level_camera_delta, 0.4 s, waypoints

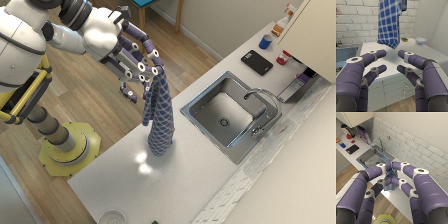R -13 547 445, 73 68 -9, -10 -2 -99, 0, tips 29 -12 235, 29 12 236, -29 9 235, -29 -9 235. L -81 1075 666, 42 22 -88, -90 0 -43, 37, tips 29 31 235, 29 -31 235, -29 -31 235, -29 31 235. Camera 2160, 7 88 47, 100 -8 0

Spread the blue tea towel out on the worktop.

R518500492500522496501t500539477i500443463m500446464r500553464 L487500492499487500501i500500500m500500500r500500500
